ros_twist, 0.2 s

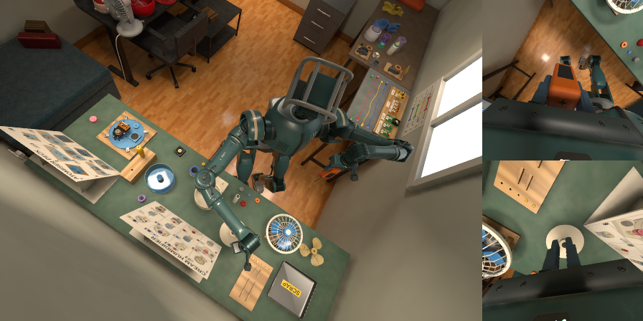R 540 -303 154, 1 1 -100, 13 -99 -1, 13. L 272 160 321, 0 1 -100, -25 -97 -1, 42. Base. Camera 560 -513 1273, -36 23 -91, 16 97 18

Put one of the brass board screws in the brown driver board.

right_twist: {linear: {x: 0.065, y: 0.059, z: -0.047}, angular: {x: 0.00, y: 0.00, z: -0.06}}
right_gripper: {position: 0.013}
left_twist: {linear: {x: 0.000, y: 0.000, z: 0.000}, angular: {x: 0.00, y: 0.00, z: 0.00}}
left_gripper: {position: 0.032}
cmd_vel: {linear: {x: 0.001, y: 0.001}, angular: {z: 0.00}}
